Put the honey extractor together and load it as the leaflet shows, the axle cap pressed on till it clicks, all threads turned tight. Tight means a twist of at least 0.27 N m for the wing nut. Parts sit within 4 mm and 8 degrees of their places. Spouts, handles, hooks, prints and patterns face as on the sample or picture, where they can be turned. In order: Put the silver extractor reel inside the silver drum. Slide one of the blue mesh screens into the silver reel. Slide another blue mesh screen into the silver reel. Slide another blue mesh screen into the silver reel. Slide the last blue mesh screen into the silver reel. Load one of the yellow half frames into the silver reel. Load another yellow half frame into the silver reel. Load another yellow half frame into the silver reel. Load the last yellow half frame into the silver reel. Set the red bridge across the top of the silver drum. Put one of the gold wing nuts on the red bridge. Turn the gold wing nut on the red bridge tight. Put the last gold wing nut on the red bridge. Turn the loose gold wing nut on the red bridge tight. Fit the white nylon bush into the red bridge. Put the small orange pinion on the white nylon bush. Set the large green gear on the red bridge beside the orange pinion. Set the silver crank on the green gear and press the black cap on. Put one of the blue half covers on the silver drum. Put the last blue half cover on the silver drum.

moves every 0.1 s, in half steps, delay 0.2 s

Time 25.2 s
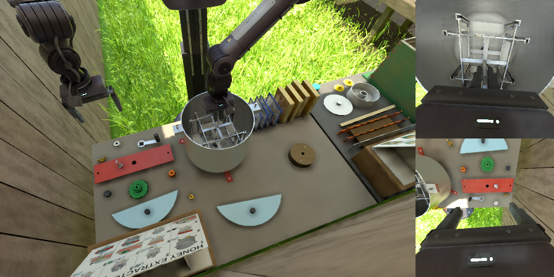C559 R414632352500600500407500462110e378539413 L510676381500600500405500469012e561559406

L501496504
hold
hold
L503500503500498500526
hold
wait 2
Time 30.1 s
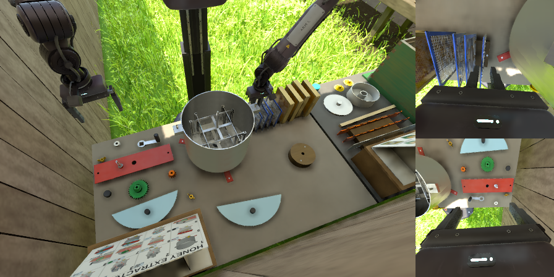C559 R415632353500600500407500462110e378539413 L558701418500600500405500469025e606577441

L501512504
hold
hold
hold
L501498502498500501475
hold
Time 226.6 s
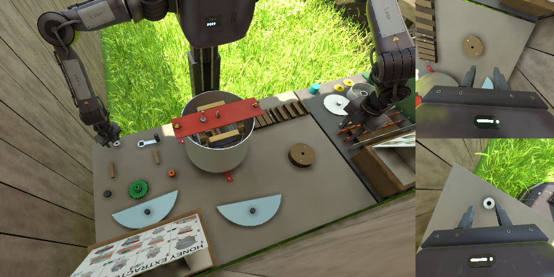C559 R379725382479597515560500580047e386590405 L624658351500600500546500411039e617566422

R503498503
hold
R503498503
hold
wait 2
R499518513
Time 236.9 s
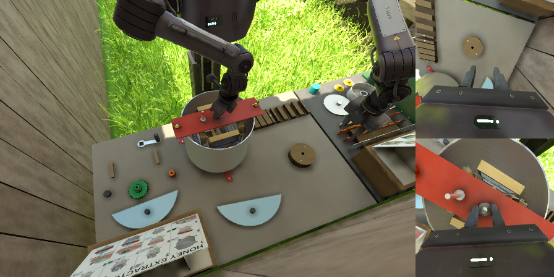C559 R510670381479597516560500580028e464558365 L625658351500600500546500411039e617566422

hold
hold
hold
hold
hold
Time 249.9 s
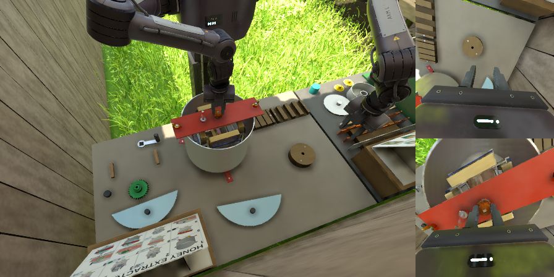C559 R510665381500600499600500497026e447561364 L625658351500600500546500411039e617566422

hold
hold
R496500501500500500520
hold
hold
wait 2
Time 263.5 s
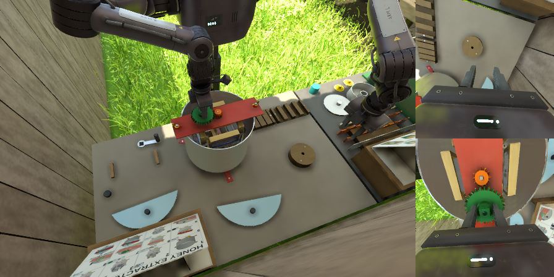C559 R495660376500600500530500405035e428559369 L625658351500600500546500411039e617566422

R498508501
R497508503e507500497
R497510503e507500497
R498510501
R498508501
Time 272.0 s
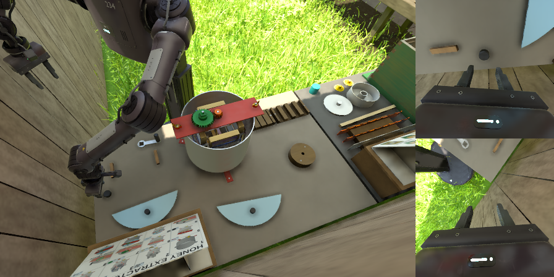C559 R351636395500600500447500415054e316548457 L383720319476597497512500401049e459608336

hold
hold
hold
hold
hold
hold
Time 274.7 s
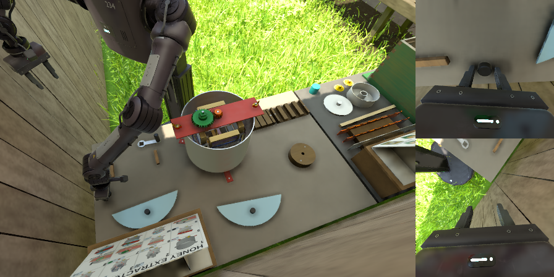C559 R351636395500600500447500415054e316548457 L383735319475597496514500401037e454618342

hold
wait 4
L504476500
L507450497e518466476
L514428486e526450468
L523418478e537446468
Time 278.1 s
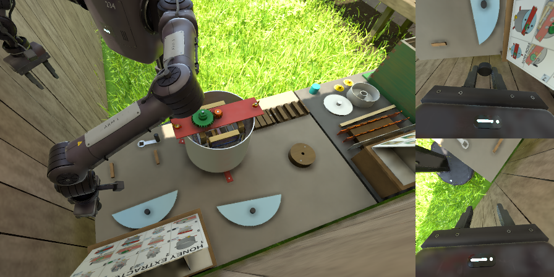C559 R352636395500600500447500415054e316548457 L407673290475597497514500401031e486581329

B494508503
B487518506
B481527509
B475534512
B469541515
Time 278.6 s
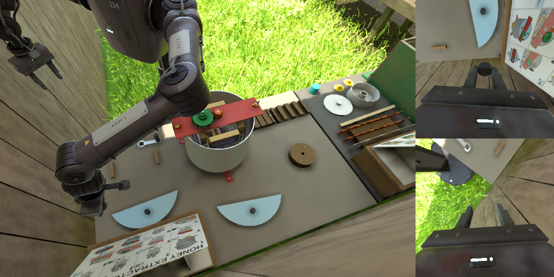C559 R357636394501600500448501414054e321548457 L414673291475597496515500401031e491581330

B465546517
B463549518
B462550519
B462551519
B463550518
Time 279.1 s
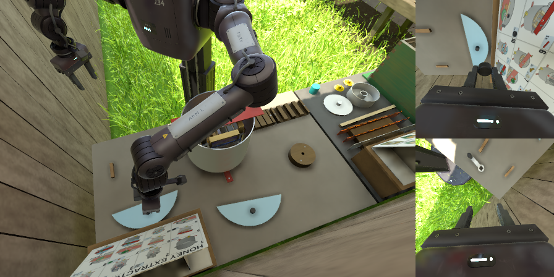C559 R393636393500600500454500411054e349548453 L456673293475597495522500402031e527581337

B465547517
B468542516
B473536513
B478529510
B484521508
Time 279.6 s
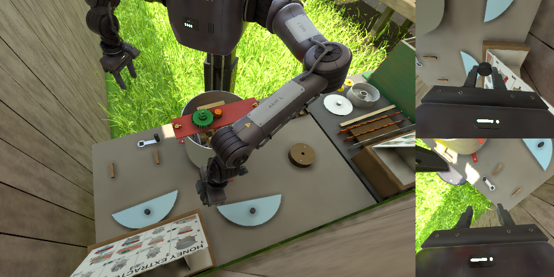C559 R430635393500600500460500408054e382548450 L499673298475597493528500404031e568581347

B491512505
hold
hold
hold
hold
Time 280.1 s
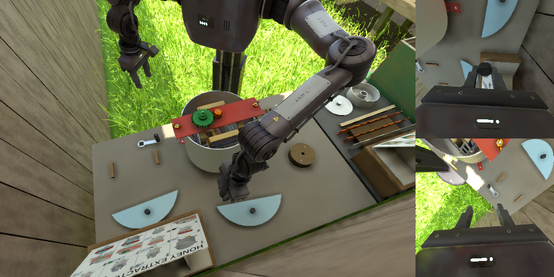C559 R440636394500600500462500408054e395548450 L512673300475597492530500405031e582581351

hold
hold
hold
hold
hold
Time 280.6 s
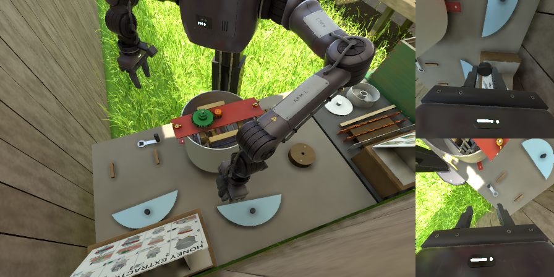C559 R440636394500600500462500408054e394548450 L511673300475597492530500405031e583581351

hold
R499522503501496502487
R496548501502490506500
R493572499503486507500
R490590496502482510500e512522439
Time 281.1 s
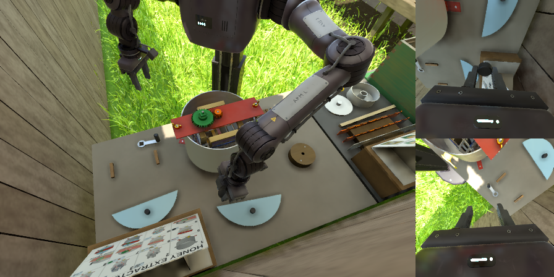C559 R440638394499600500463500407054e395548449 L511673300476597492530500405031e582581351

R488600496503476512500e518524431
R488602496501474514500e518536426
R488602496500474515500e513560430
R488602496500474515500e508580439
R488602496500474515500e509588447
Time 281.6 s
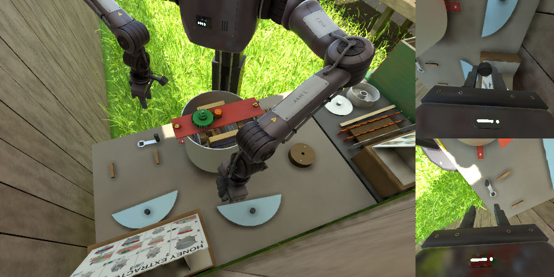C559 R436666392487599503484500401041e398555433 L511673300475597492530500405031e582581351

R485602495500474515500e509592458
R485602495500474515500e511596468
R488600496497476514500e510598481
R490592497496480512500e511588489
R493580499497482510500e515576494
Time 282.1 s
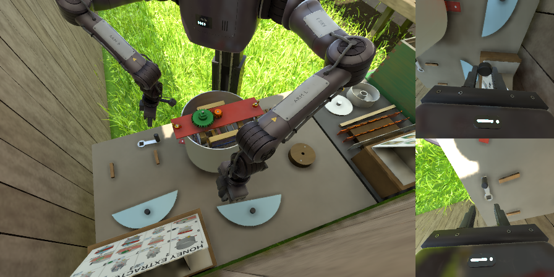C559 R432695391473596498509501400041e400579419 L511673300475597492530500405031e583581351

R496558500499488507500e507556501
R498534501497494503500e505532502
R500514500498496501500e504514500
hold
hold
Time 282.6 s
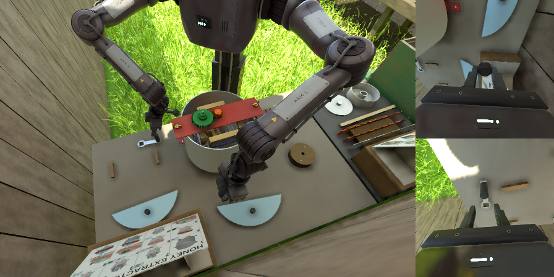C559 R431712390467594493521500402041e403597418 L511673300475597492530500405031e583581351

hold
R501520502e500522506
R501540504e504540509
R500546504e509538505
R500544500
R501544502
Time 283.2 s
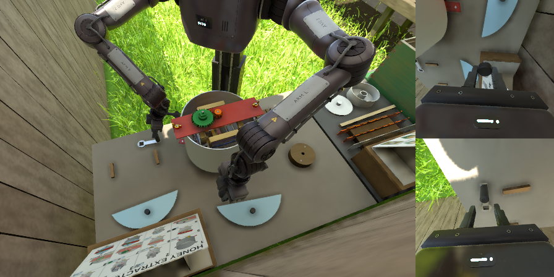C559 R431717390467594493521501402041e403602420 L511673300475597492530500405031e583581351

R501542504
R501536502
R501528502
R499514503e504514505
hold
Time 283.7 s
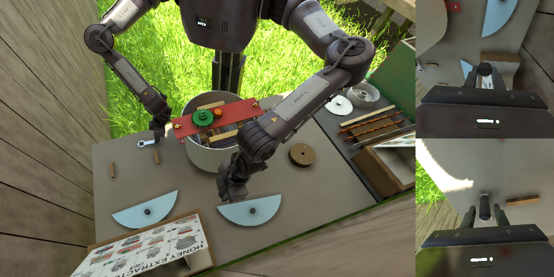C559 R431729390467594493521500402041e407610419 L511673300475597492530500405031e583581351

hold
hold
R500498500498500501460
hold
hold
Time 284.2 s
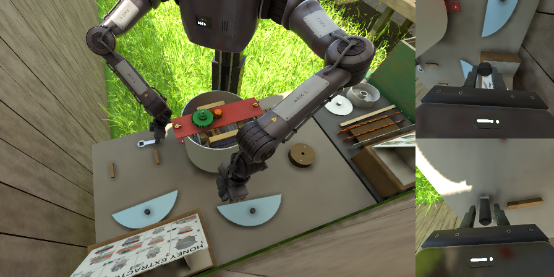C559 R431731390467594493521500402041e407611420 L511673300475597492530500405031e583581351

hold
hold
hold
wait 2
R501474502500488500500
R501446502500474500500
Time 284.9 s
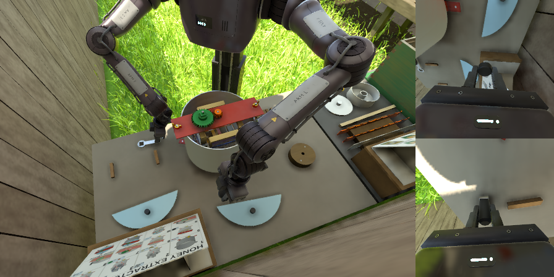C559 R431731390467594492521500402023e407611420 L511673300475597492530500405031e583581351

R502422499500460500500e460454524
R504406499500448500500e454444536
R503398497500442500500e455432539
R505400496501440502500e456442552
R507406497501438502500e460448561
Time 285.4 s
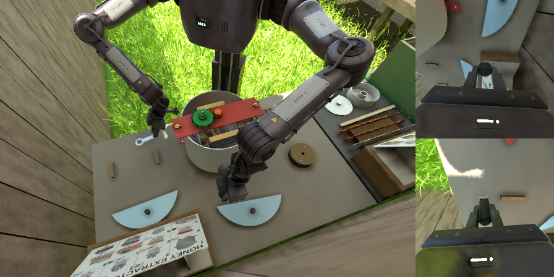C559 R432715390471594483549500413023e398601425 L511673300475597493530500405031e583581351

R507408495500438500500e465442563
R509408496500438500500
R512412497500438500500e475466577
R512414497498436501500
R512414497498436501500
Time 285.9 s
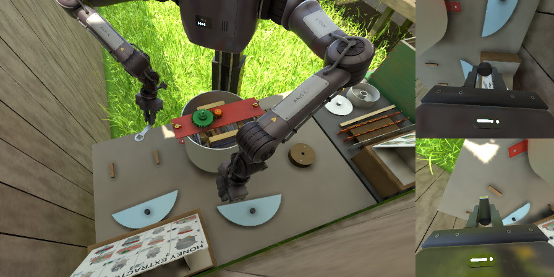C559 R433688388485594470590500456023e388584443 L511673300475597492530500405031e583581351

R513414495500438500500
R516416496501438502500
R519418494500438500500
R521418494500438500500
R525418492500438500500
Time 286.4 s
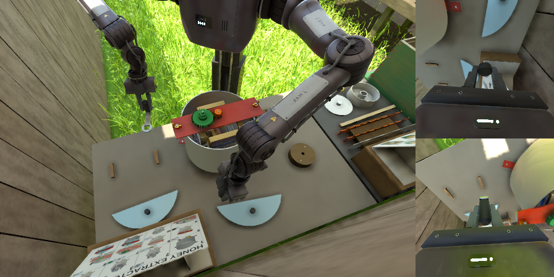C559 R437665387505594466599500515023e384577462 L511673300476597492530500405031e582581351

R529420493500438500500
R536422488500436500500e509458468
R543426483500438500500
R555434476498438501500
R566448471500438500500
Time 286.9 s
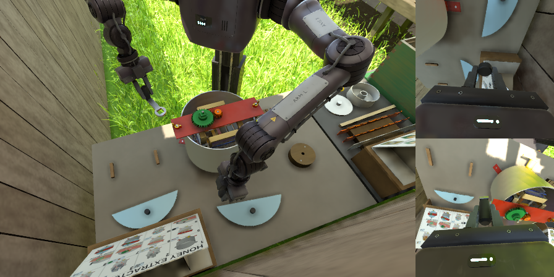C559 R444643384524594475572500569023e385570462 L511673300476597492530500405031e582581351

R575468466500438500500
R580490462499438498500
R576512463499440498500
R569532468500444500500e555486405
R553550477498450501500e552498419
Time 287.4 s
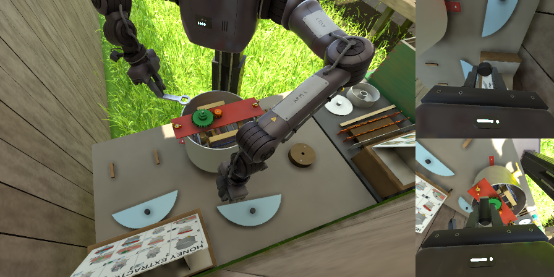C559 R462632375533594493520500598023e393559439 L511673300476597492530500405031e582581351

R535560486497456499500e543512435
R517558495499464498500
R505546502499474498500
R500530504500486500500
R499518503
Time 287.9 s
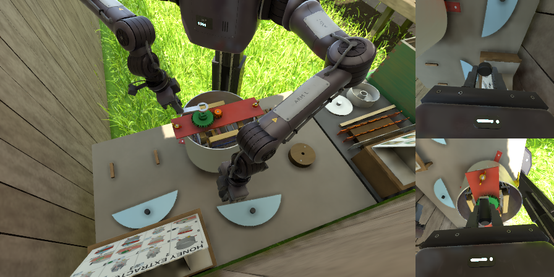C559 R475644369533594508477500597023e405559419 L511673300475597492530500405031e583581351

R499508503
hold
hold
hold
hold
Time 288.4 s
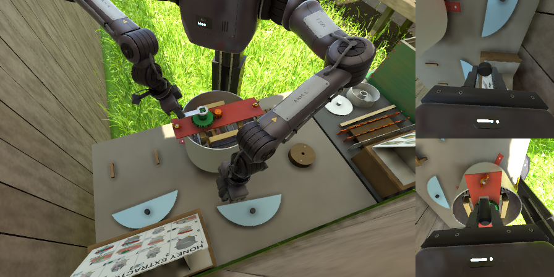C559 R476651369532594511468500595023e407561417 L511673300475597492530500405031e583581351

hold
R500500504
R500504504498498501500
R500508504
R500508504
R500508504
R500506504
R499506503
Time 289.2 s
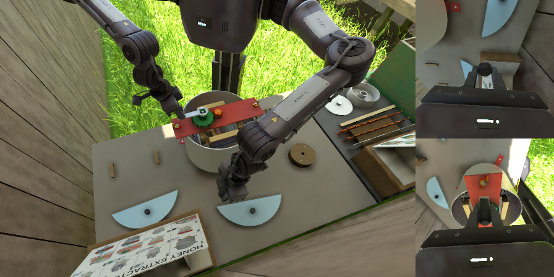C559 R476653369531594511467500594023e407562416 L511673300475597492530500405031e583581351

R499506503
R501506502
R501506502
R499508503
R500506504
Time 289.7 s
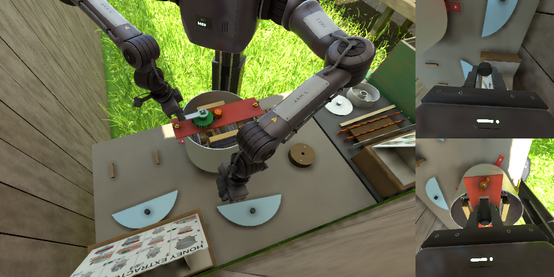C559 R476655369531594511467500594023e407563416 L511673300475597492530500405031e583581351

R500502504
hold
hold
R499500503 L499486524
R499500503499500498500 L497472546
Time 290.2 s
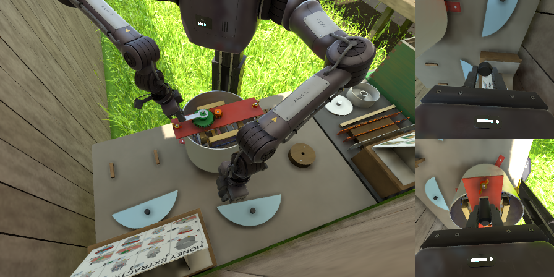C559 R476657369532594511467500594023e407564415 L511673300475597492530500405031e583581351

R499500503501500497500 L501460568
R499500503501500497500 L506456586
R499500503501500497500 L510456595500498500500
R499500503500500496500 L511458599e545484521
L511460599e533482519
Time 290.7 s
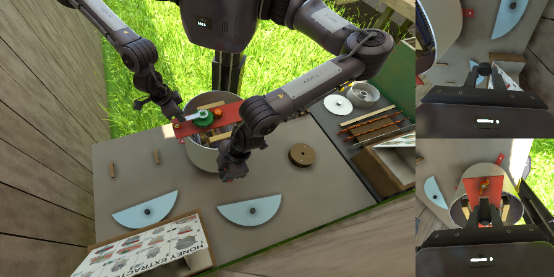C559 R476657369534593512467500594023e406565416 L512666314475597492530500405031e592579355

R499498503500500496500 L506462601502500499500
L500462601
R499500503501500497500 L491464601502498499500
L478468601
L466470600e467478483
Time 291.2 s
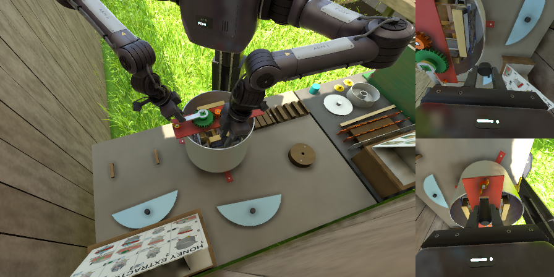C559 R475658369537592513467500594023e405566416 L514654344475597491531500405031e602575360

L454474594e442472474
L444482587
L438494572500498500500
L441506556
L455516537
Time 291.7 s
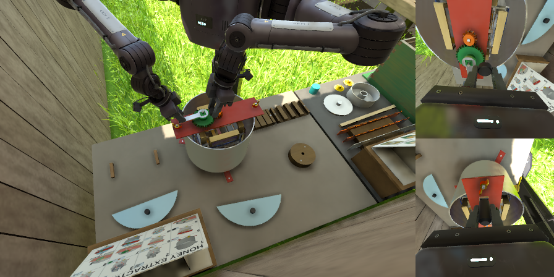C559 R475658369537592513467500594023e405566416 L502647369476597491532500405031e591569355

L473524519
L491524510
R503496503500500500500 L501516504
L503508501
hold
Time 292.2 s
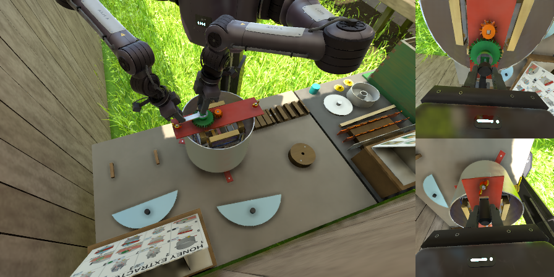C559 R475658369537592513467500594023e405566416 L493653375476597492533500406031e575571351

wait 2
L501500504
R501498502 L501504504
L502508506
L501510504
L501510502
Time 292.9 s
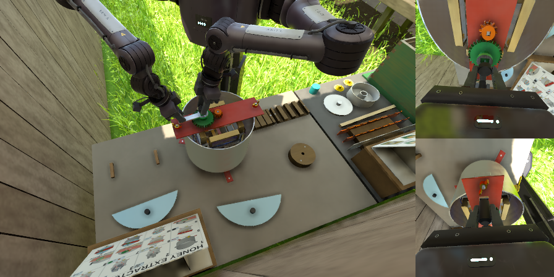C559 R475658369537592513467500594023e405566416 L494654375476597491533500406031e575572351

L501508502e498500501
L501508504
L501510502
L501514502
L499518503
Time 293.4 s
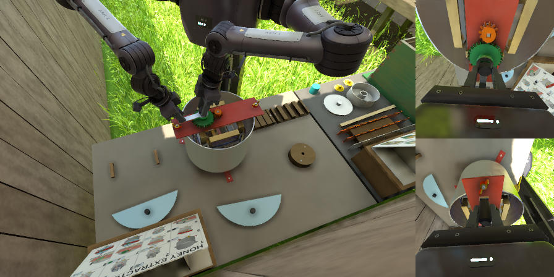C559 R476658369537592513467500594023e405566416 L494656376476597491533500406031e574572351

L499512503
L499512503
L499516503
L499520503
R498498501 L499500503
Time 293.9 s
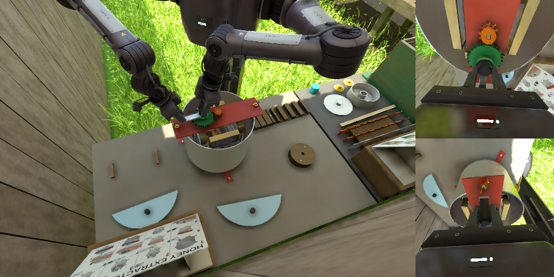C559 R476658369537592513467500594023e405566416 L494658376475597491533500406031e574574350

hold
L499498503
hold
hold
hold
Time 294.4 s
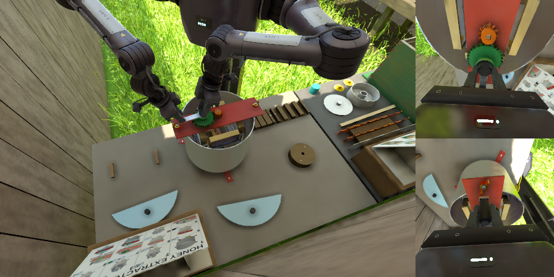C559 R475658369538592513467500594023e405566416 L494658376476597492533500406031e574574350

R501500502500500500518 L499498503500500500519
hold
hold
hold
hold
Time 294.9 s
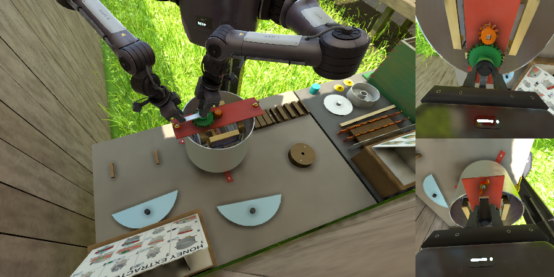C559 R475658369537592513467500594029e405566416 L494658376476597492533500406040e574574350

hold
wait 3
R494482500 L506478504
R484462498 L514456507
R469448493497500503500 L529440514502500495500e522450513
R456444487497500510500 L542434520504500490500e522420523
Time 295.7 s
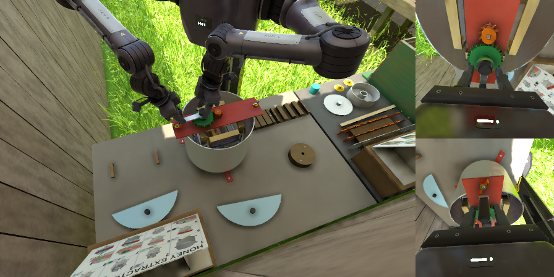C559 R475656369537592513467500594041e405565417 L494657376476597492533500406050e575573351

R443450482494500517500 L551442520506500483500e519420527
R436462480491500525500 L553456520506500478500e511438523
R436470480491500527500 L543470515506500483500e510456520
R443476482493500525500 L528482510504500490500e509470516
R460482486493500516500 L513490506
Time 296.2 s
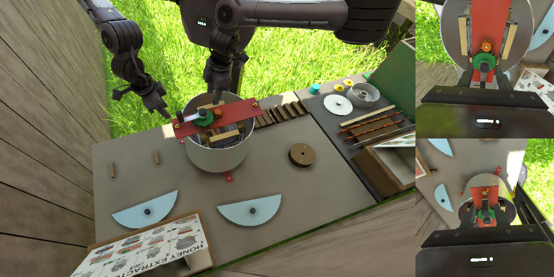C559 R462643365526596508467501594041e405555421 L505641380487599495533500406050e580556356

R475488493497500510500
R488494498
L501500502
hold
hold
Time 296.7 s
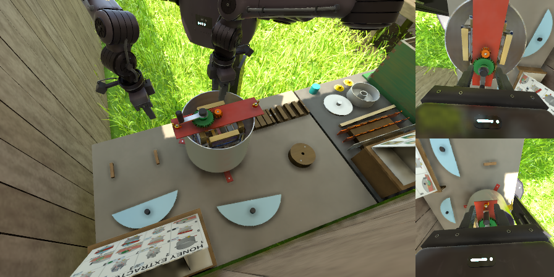C559 R452639361513599505467500594041e408550422 L509639381492600497533500406050e582551359

hold
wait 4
R481494507498500505500 L510508481500498500493
R461490511495502509500 L519518456
R444486511494502513500 L526530436501496497500
R436484513495502515500 L530538419501492497500
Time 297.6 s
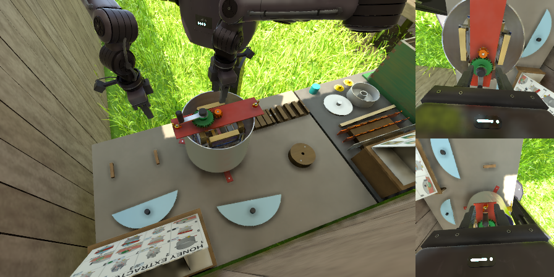C559 R449639362510599503467500595041e408549423 L510640378492600497534500406050e583552358

R448486510496502512500 L532544412499492498500
R465492510499502509500 L532548412499492498500e522526500
R483496507 L532550412499490498500e514522499
L532552414499490498500e509526496
L533556416499490498500e501528493
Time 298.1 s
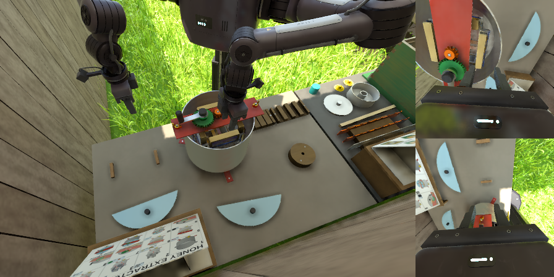C559 R435636364500600500469500595041e405546429 L518652354494600498540501408043e593561358

R501498502 L534556418499490498500e494524491
L535558419499490498500
L533562422499490498500
L535564426499490498500
L536566429499490498500
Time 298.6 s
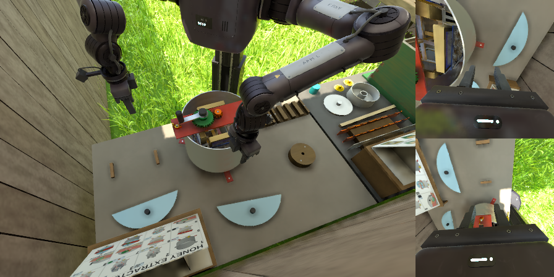C559 R435636364500600500469500595041e404546429 L528669330496600499549501413043e594568357

L538570433499490498500
L535572437499490498500
L535578443499490498500e468556485
L535584447499490498500
L530590456500490500500
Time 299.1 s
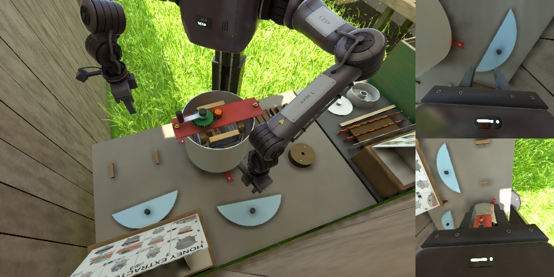C559 R435636364500600500469500595041e404546429 L538689310498600499557500418043e588578353

L525590464500492500500
L519586477499492498500
L512578487499494498500
L505556496500496500500
L499534503
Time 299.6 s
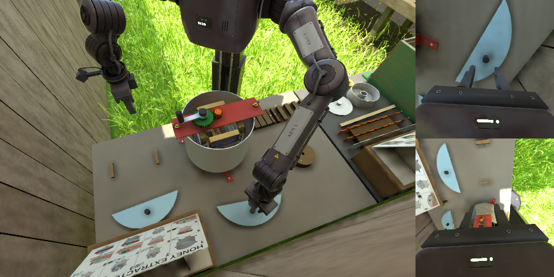C559 R435636364500600500469500595041e404546429 L546712300500600500563500423043e577596351

L499514503
hold
hold
hold
hold
hold
